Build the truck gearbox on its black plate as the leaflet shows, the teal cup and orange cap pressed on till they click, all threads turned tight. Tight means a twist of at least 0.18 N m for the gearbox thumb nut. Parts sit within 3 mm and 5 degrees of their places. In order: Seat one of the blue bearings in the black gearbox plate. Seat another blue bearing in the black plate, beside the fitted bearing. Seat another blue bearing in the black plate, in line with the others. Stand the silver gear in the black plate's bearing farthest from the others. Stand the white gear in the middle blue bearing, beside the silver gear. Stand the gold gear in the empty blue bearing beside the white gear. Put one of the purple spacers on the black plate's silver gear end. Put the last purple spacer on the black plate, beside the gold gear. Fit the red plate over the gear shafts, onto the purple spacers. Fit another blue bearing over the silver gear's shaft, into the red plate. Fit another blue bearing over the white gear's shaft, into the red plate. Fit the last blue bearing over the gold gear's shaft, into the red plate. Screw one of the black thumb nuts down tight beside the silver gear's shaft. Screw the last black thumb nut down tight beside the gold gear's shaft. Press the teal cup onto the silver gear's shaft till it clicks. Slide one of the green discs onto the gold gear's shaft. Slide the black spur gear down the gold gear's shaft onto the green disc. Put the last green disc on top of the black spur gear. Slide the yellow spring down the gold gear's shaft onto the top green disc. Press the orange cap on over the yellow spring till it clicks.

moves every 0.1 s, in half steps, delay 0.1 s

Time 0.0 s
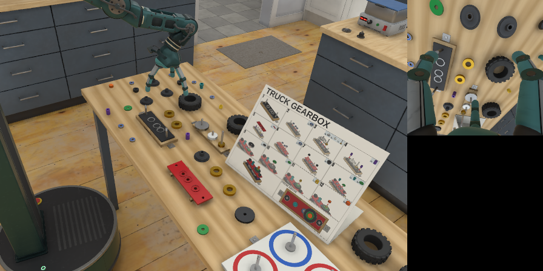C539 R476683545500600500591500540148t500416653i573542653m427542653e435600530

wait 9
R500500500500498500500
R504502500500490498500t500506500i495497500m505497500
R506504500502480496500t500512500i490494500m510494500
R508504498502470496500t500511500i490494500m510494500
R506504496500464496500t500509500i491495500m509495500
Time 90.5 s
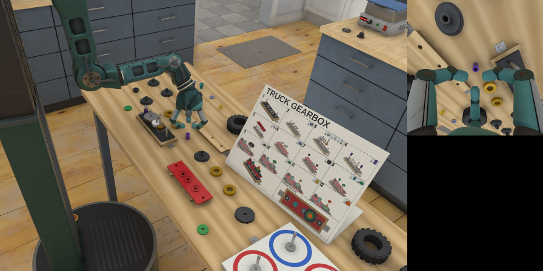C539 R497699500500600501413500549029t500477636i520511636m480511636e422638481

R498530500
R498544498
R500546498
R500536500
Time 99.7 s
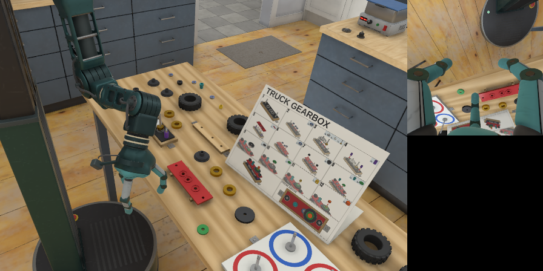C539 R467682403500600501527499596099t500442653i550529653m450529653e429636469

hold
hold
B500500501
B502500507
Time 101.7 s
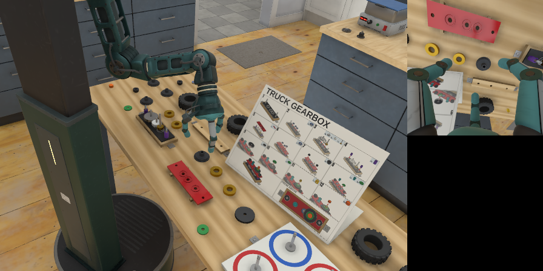C539 R512682466499600500470500595099t500442653i550529653m450529653e444636499

R499500494
hold
hold
hold
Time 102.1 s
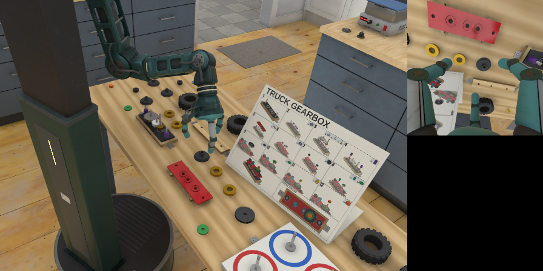C539 R512682465500600500471500596099t500442653i550529653m450529653e444636499

R498502496500508500500
R495502490500518500500
R492504483500530500500
R492506480500536500500
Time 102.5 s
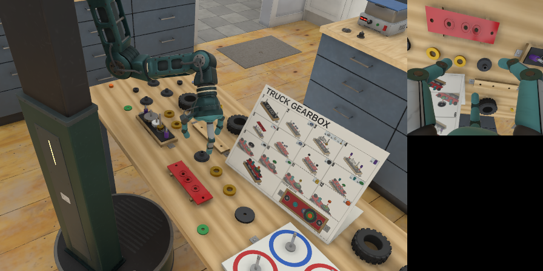C539 R511683464500600500478500598099t500442653i550529653m450529653e445636499

R493508478500540500500
R493506478500540500500
R493506478498538499500
R490508479499538502500
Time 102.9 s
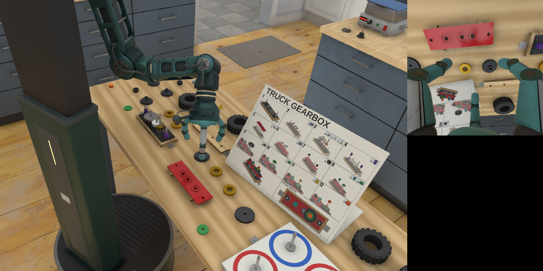C539 R509684459500600500510500600099t500442653i550529653m450529653e449635497

R490510479499540502500
R493508478500540500500
R492510480500538500500
R493510478500538500500
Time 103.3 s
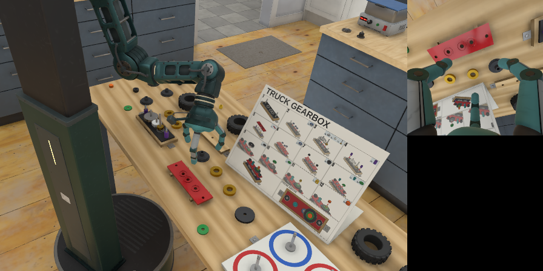C539 R508686455500600500534500594099t500442653i550529653m450529653e452635495

R490512479500538500500
R491512477500540500500
R490512479500540500500
R492512480499538502500
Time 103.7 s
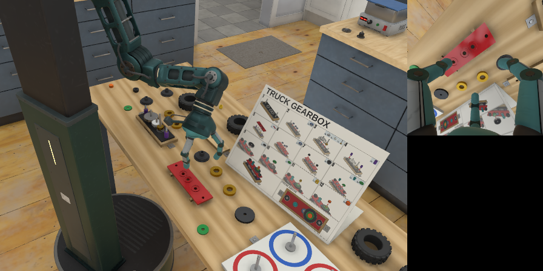C539 R506689450500600500562500579099t500442653i550529653m450529653e456633491

R492514480499538502500
R493514478500538500500
R493510481500532500500
R494508487500524500500
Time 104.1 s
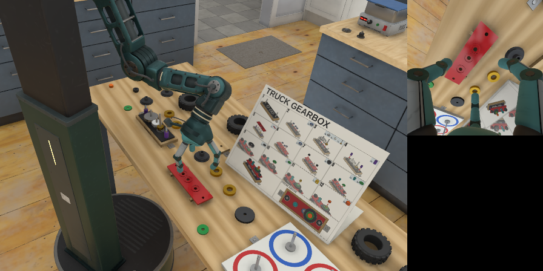C539 R504691446500600500580500560099t500442653i550529653m450529653e460631487

R497504493500514500500
hold
hold
hold
R500514500
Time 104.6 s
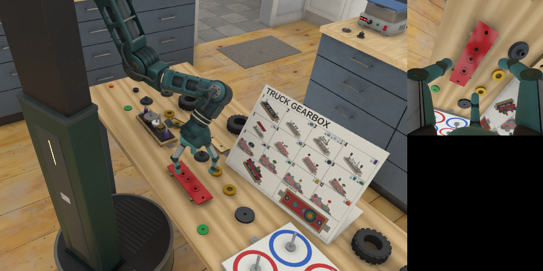C539 R504692445500600500583500555099t500442653i550529653m450529653e461630486

R498530499
R498548499
R498556499
R498558499
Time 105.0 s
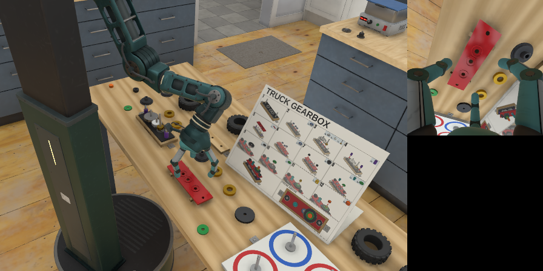C539 R503697445500600500583500555099t500442653i550529653m450529653e461630486

R498552499
R497538501
R500522500
hold
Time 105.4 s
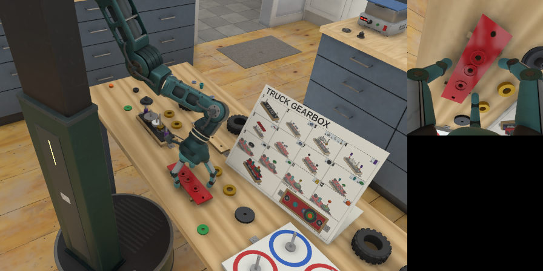C539 R503708444500600500583500555099t500442653i550529653m450529653e463629484

hold
hold
hold
Rt500505500i495497500m504498500
Rt500511500i491495500m509495500
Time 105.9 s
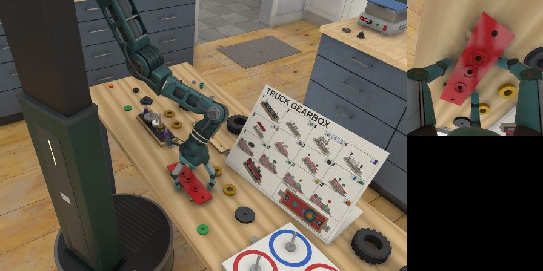C539 R503709444500600500583500555099t500442653i550529653m450529653e464628484

Rt500511500i490494500m510494500
Rt500511497i490494496m510494497
Rt500500499i499499500m501499500
Rt500503500i496498500m504498500
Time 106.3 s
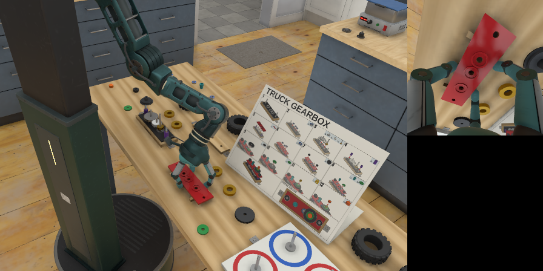C539 R503709444500600500583500555076t500453652i540523651m460523652e464628484

Rt500509499i490494499m510494499
Rt500513498i485491497m515492497
R500492500i488493497m512493497
R500480500t500518497i487492497m514492496
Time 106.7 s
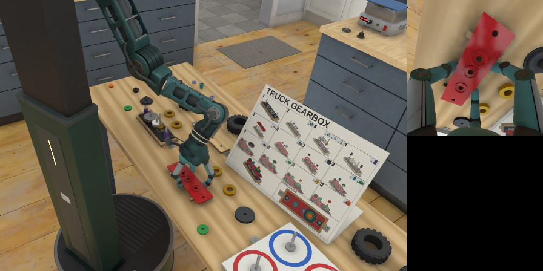C539 R503709444500600500583500555069t500453652i535520651m465520652e464628484

R501462503500498500500m512493497
R501444510500494500500t500517497i489492497m511493497
R505438522500484500500i490493498m510493498
R509446534500472500500i490493498m510492498
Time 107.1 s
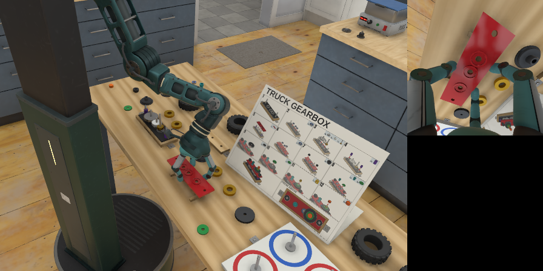C539 R503700446500600500582500558067t500452652i534519651m466520651e461630486

R512456544500462500500i491492498m509492498
R514460548500460500500i491492497m509492497
R514464548500460500500i491491497m509491497
R513466546500460500500i491491497m509491497
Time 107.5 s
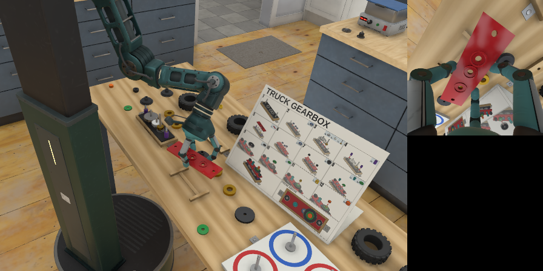C539 R506690456500600500561500579067t500452652i534519652m466520652e455633493

R511466545500460500500i491491497m508491497
R511468545502460501500i492490497m508490497
R513468546502460501500i492490497m508490497
R513470546500460500500i492490497m508490497
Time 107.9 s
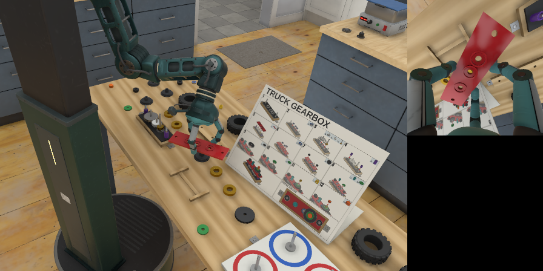C539 R509684465500600500536500593067t500452652i534519652m466519652e452635498

R513470546500460500500i492489497m507489497
R511472545500460500500i493489497m507489497
R512474544501460498500i493489497m507489497
R514474545501460498500i493489497m506489497
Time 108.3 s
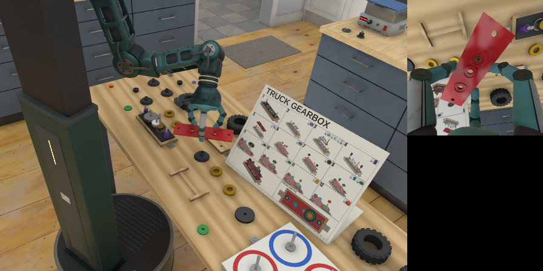C539 R511678475500600500508500600067t500452652i534519652m466519652e449636501

R514478545500460500500i493489498m506489498
R513482546500460500500i494489498m506489498
R511492545500460500500i494489498m506489498
R511502545502460501500i494488497m506489497
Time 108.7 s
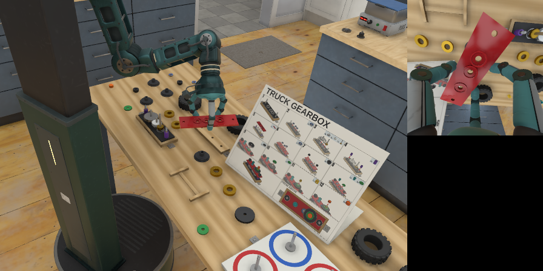C539 R514675483500600499483501598067t500452652i534519652m466520652e448636502

R512510544502460501500i494488497m505488497
R514514545501462498500i494488498m505488498
R513516546501462498500i495488498m505488498
R513518546501460498500i495488498m504488498
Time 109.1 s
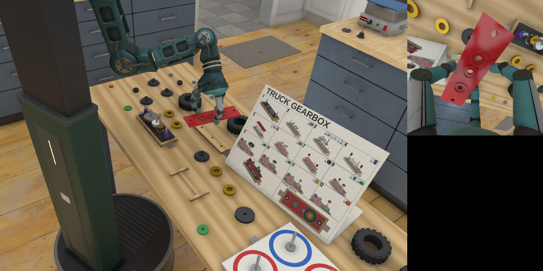C539 R516677492500600500456500590067t500452652i534519652m466520652e445636504

R510516540500464500500i495488497m505488498
R506512530500474500500i495488497m505488498
R504506519500484500500i495488498m505488498
Ri495488498m505488498
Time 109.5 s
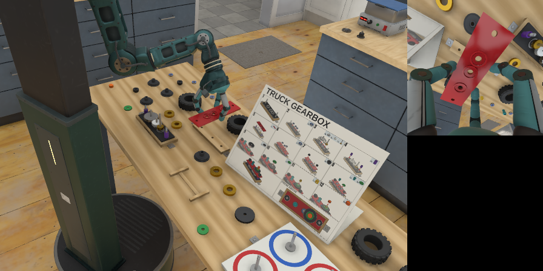C539 R518680500500600500437500578067t500452652i534519652m466520652e443637505

R502500501501498498500i495488498m505488498
Ri495488498m505488498
Ri495488498m505488498
Ri495488498m505488498 B500500505
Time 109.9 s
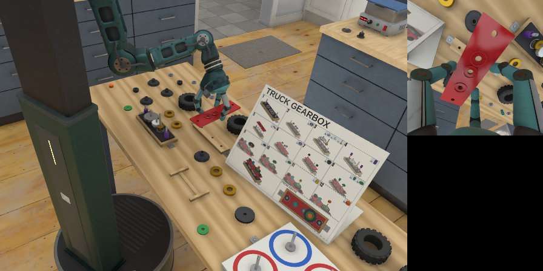C539 R519680500500600500435500576068t500452652i534520652m466520652e443637505

Ri495488498m505488498 B500500518
R499498502i495488498m505488498 B500500538
Ri495488498m505488498 B500500554
R498498503i495488498m505488498 B500500562
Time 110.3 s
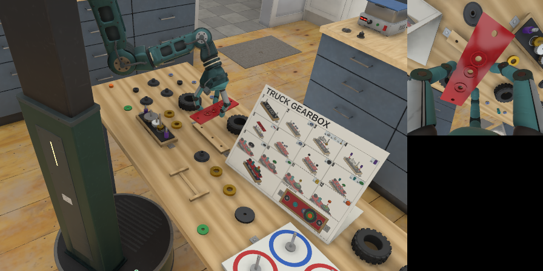C539 R517680507500600500430500572068t500452652i534520652m466520652e442637506

Ri495488498m505488498 B500500560
Ri495488498m505488498 B500500550
Ri495488498m505488498 B500500533
Ri495488498m505488498 B499500515
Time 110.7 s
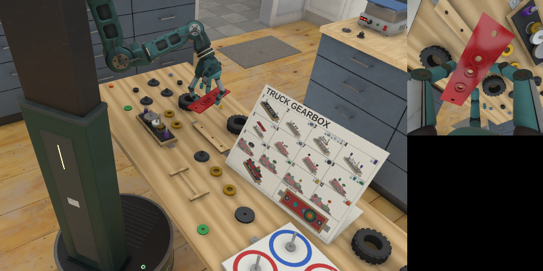C539 R512680524500600500419500559068t500452652i534520652m466520652e438637510

Ri495488498m505488498 B491500510
R500500497i495488498m505488498 B479500519
Ri495488498m505488498 B465499535
Ri495488498m505488498 B453498548
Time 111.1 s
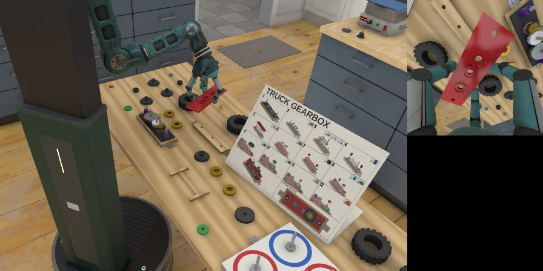C539 R509681523500600500417500556068t500452652i534520652m466520652e436637507

Ri495488498m505488498 B443497557
R496496495i495488498m505488498 B437497563
Ri495488498m505488498 B434496567
Ri495488498m505488498 B434496568
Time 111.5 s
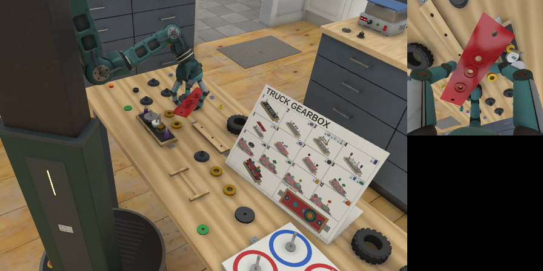C539 R494680514500600500409500541068t500452652i534520652m466520652e426637489

Ri495488498m505488498 B438496565
Ri495488498m505488498 B444497557
Ri495488498m505488498 B453498548
Ri495488498m505488498 B465499536
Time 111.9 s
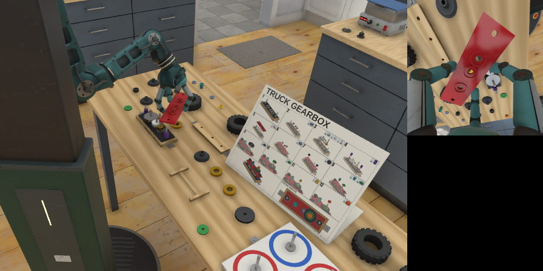C539 R480680502500600501403500523068t500452652i534520652m466520652e417637461

Ri495488498m505488498 B478499523
R503502508i495488498m505488498 B491499510
R502502506i495488498m505488498
Ri495488498m505488498
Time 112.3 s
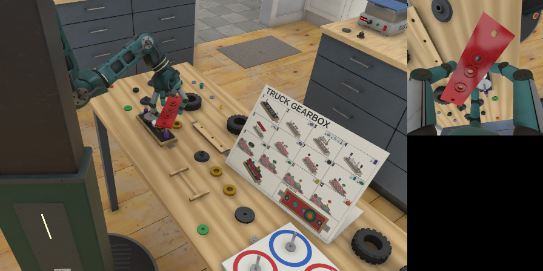C539 R478680499500600501402500519068t500452652i534520652m466520652e417637456

Ri495488498m505488498
Ri495488498m505488498
R501496496i495488498m505488498
Rt500518496i495488497m505488498
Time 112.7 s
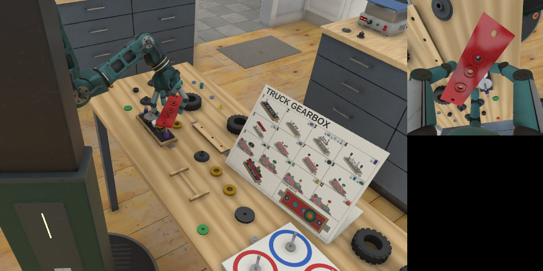C539 R478680500500600500402500519068t500452652i534520652m466520652e417637456

Ri495488497m505488498
Ri495488498m505488498
Ri495488498m505488498
Ri495488498m505488498 B500500500
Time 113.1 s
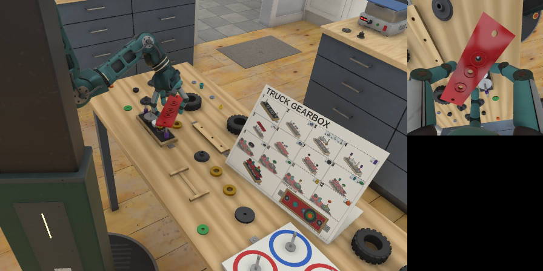C539 R478680500500600500402500519068t500452652i534520651m466520652e417637456

R496498499500496500500i495488498m505488498
R487498500500490500500i495488498m505488498
R476498503500480500500i495488498m505488498
R464496507500470500500i495488498m505488498
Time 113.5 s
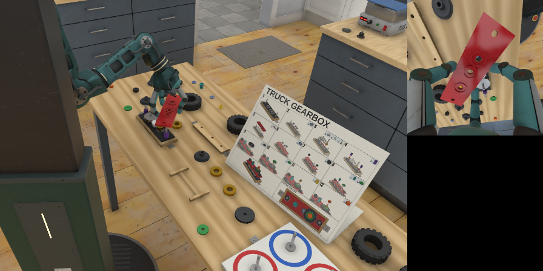C539 R477680500500600500401500514068t500453652i534520652m466520652e416637455

R458496507500466500500i495488498m505488498
R456498508500464500500i495488498m505488498
R458500505500462500500i495488498m505488498
R458502507500462500500i495488498m505488498
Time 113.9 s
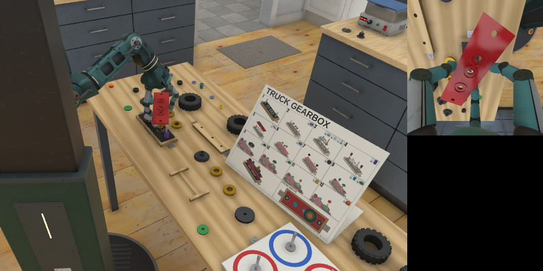C539 R467680502500600500401500486068t500453652i534520652m466520652e410638449

R458506507500464500500i495488498m505488498
R458508507500464500500i495488498m505488498
R460512506500464500500i495488498m505488498
R460514506503464501500i495488498m505488498
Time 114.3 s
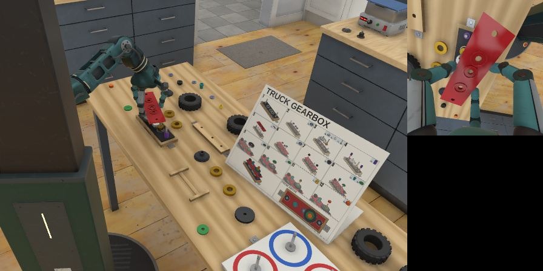C539 R460681503501600500407500464068t500453652i534520652m466520652e406638445

R468516504501470502500i495488498m505488498
R478512503500478500500i495488498m505488498
R487506504500486500500i495488498m505488498
R492504502i495488498m505488498
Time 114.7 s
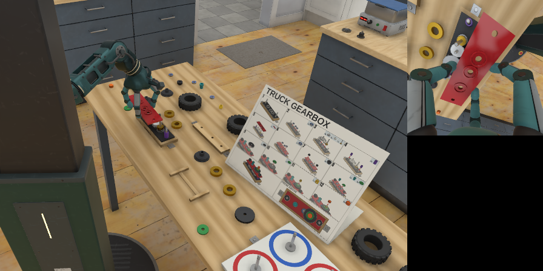C539 R453684504500600500416500445068t500453652i534520652m466520652e403638440

Ri495488498m505488498
Ri495488498m505488498
Ri495488498m505488498
Ri495488498m505488498
Ri495488498m505488498
R507500502i495488498m505488498
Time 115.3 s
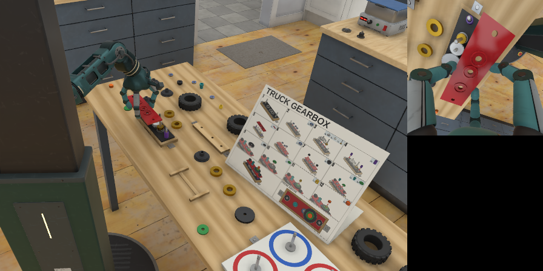C539 R453684504500600500417500445068t500453652i534520652m466520652e403638440

R515500508i495488498m505488498
R529500518502498499500i495488498m505488498
R544500526501498497500i495488498m505488498
R544502526i495488498m505488498
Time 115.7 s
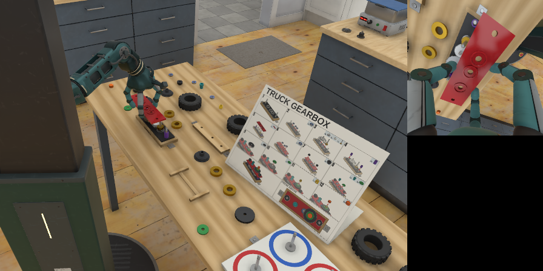C539 R457685507500600501417500444068t500453652i534520652m466520652e405638442

R534504521501500497500i495488498m505488498
R518508511i495488498m505488498
R507510502i495488498m505488498
R500512500i495488498m505488498
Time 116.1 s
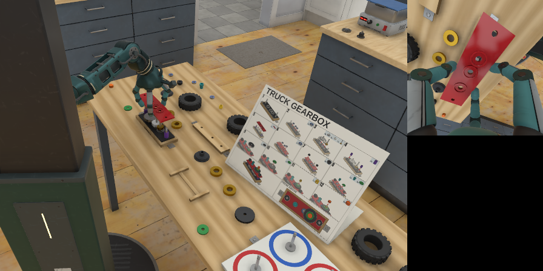C539 R463686510501600501417501444068t500453652i534520652m466520652e408638448

R500512500i495488498m505488498
R500518500i495488498m505488498
R500524500i495488498m505488498
R500528500i495488498m505488498
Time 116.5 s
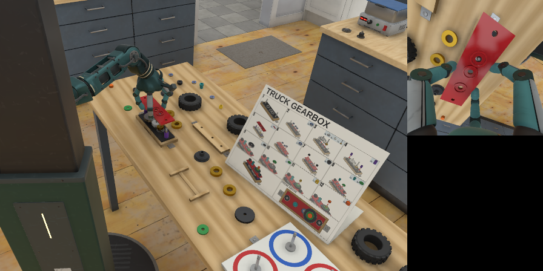C539 R463690510501600501417502444068t500453652i534520652m466520652e408638447

R497528499i495488498m505489498
R497524499i495488498m505489498
R500518500i495488498m505489498
R500514500i495488498m505489498
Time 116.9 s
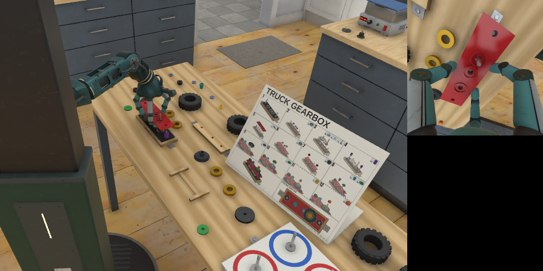C539 R463695510501600501417502444068t500453652i534520652m466520652e408638447

R500510500i495488498m505489498
R500508500i495488498m505489498
Rt500517497i487492496m513493496
hold
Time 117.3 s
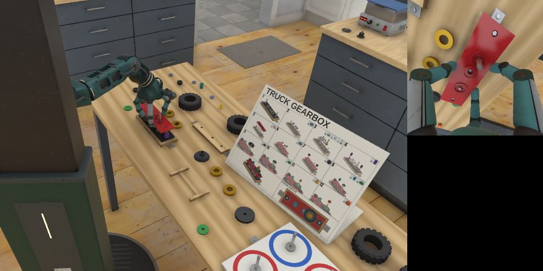C539 R463697510501600501417502444068t500453652i534520652m466520652e408638447

hold
R500502500
R500508500
R499510498
